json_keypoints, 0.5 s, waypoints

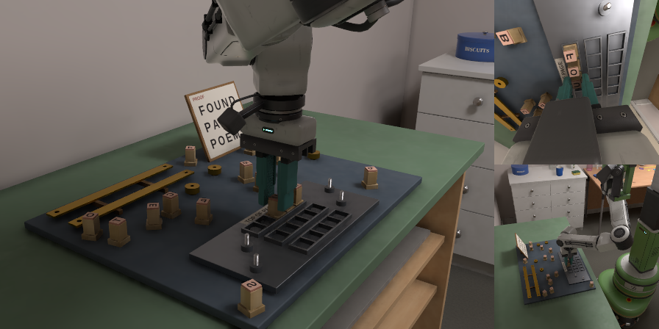R 627 66 58, 0 1 -100, -99 14 0, 22. Base. Camera 335 718 385, 43 -83 -36, -89 -46 0
{"arm": {"points": [626.5, 65.2, 177.9, 647.7, 63.2, 58.0, 606.3, 69.0, 57.9]}, "base": [0.0, 0.0, 0.000]}

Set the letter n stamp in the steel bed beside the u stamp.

{"arm": {"points": [626.8, 64.3, 191.9, 650.0, 61.9, 71.9, 604.6, 68.3, 71.8]}, "base": [0.0, 0.1, 0.000]}
